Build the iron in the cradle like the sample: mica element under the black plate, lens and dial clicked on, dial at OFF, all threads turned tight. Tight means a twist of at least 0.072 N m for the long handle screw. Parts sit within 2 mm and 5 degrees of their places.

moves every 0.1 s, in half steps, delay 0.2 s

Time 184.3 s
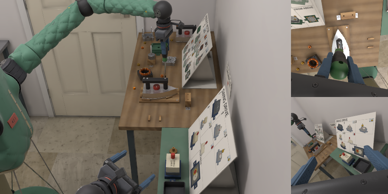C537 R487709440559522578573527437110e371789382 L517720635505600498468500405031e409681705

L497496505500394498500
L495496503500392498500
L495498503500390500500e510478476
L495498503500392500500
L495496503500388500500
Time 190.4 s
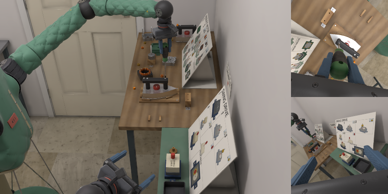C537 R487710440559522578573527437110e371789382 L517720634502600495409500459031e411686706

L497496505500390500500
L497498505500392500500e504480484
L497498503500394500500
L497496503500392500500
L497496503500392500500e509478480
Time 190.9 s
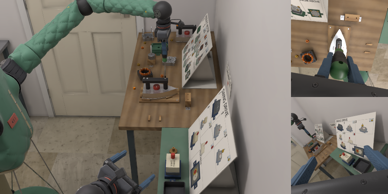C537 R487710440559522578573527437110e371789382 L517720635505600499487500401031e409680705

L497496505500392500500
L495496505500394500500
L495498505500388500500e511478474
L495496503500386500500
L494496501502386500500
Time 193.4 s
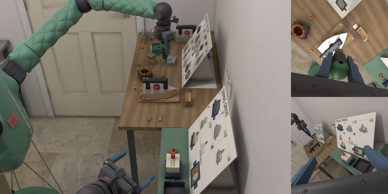C537 R487710440559522578573527437110e371789382 L517721635504600502541500409031e408675703

L498508500500596500500e516530500
L498508500500594500500e517528498
L498508501498582500500e517526498
L497508503498564500500
L497508503500544500500
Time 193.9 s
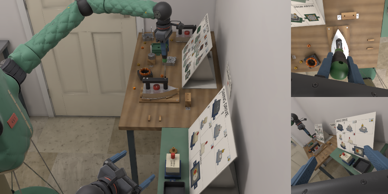C537 R487710440559522578573527437110e371789382 L517721634504600498456500410031e409681705

L500508502500530500500
L500508502500522500500
L498498501500496500500
hold
hold
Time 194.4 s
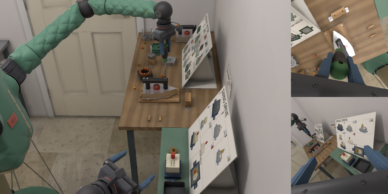C537 R487710440559522578573527437110e371789382 L517721634503600496430500429031e410684706

hold
hold
L497500503
L497502503500504500500
L498502501500520500500
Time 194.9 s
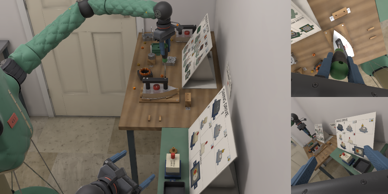C537 R487709440559522578573527437110e371789382 L517721634504600497434500425031e410684706

L498502501500536500500
L498502501500544500500
L498502501500542500500
L497502503500526500500
hold
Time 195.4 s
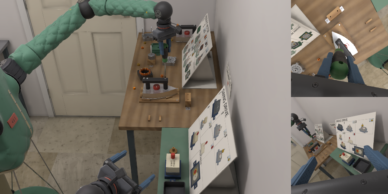C537 R487710440559522578573527437110e371789382 L517721634502600496416500445031e411685706

L497502503500502500500
hold
L498504501500504500500e509498490
L498504501500520500500
L498506501500538500500
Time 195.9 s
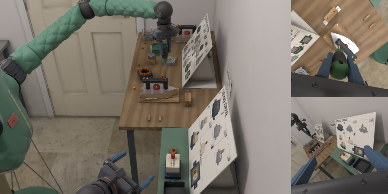C537 R487709440559522578573527437110e371789382 L517721634502600495412500452031e411686706

L497506503500544500500
L497506503500542500500
L497506503500528500500
hold
hold
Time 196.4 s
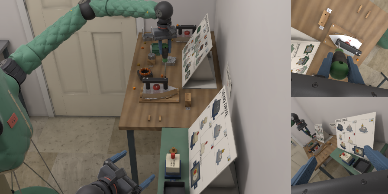C537 R487710440559522578573527437110e371789382 L516721634500600495401500484031e412687706

L497506503500518500500
L497506503500538500500
L497506503500546500500
L497506503500544500500e515510489
L497506503500528500500
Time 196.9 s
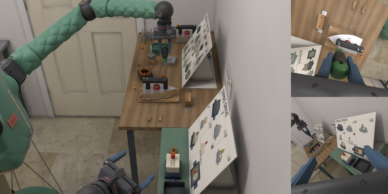C537 R487710440559522578573527437110e371789382 L516721634500600495400500504031e412688706

hold
hold
hold
L498506501500504500500
L498506501500522500500
L497506503500542500500
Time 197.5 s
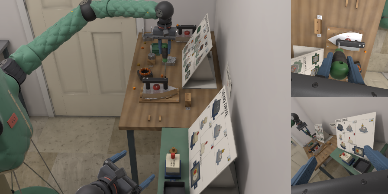C537 R487709440559522578573527437110e371789382 L516721634499600495402500520031e413689706

L497506503500552500500
L497506503500554500500e515512489
L497506503500554500500
L495506503500556500500
L495506503500554500500e513510491
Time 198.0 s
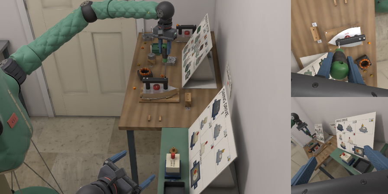C537 R487709440559522578573527437110e371789382 L516721634497600496416500554031e414691705

L497506503500552500500
L497506503500540500500
L497506503500526500500
L498506501500520500500
L498506501500518500500
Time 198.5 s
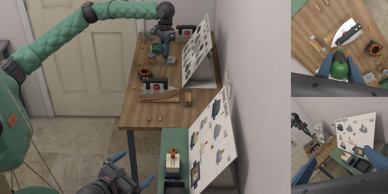C537 R487709440559522578573527437110e371789382 L515721634495600497449500586031e415692705

L498498501500500500500
hold
hold
hold
hold
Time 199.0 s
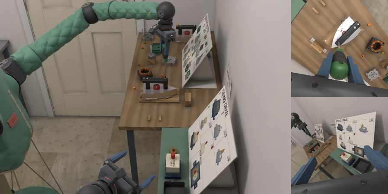C537 R487710440559522578573527437110e371789382 L516721634495600498455500589031e415692705

L497500503
L497502503500502500500
L497504503500518500500
L498504501500536500500
L498504501500546500500
